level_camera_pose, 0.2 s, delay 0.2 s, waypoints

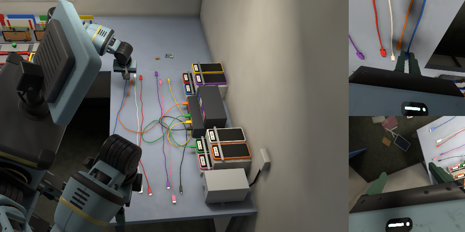R -75 802 414, 0 100 0, 7 0 100, 110. L -169 1142 1278, 0 96 26, -100 0 0, 11. Base. Camera 1184, 5 74 67, 100 -7 0
R481701353500600500507500600110 L458785569500596526400500500011 B500500500

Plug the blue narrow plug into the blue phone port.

L466778567505596526402500521000
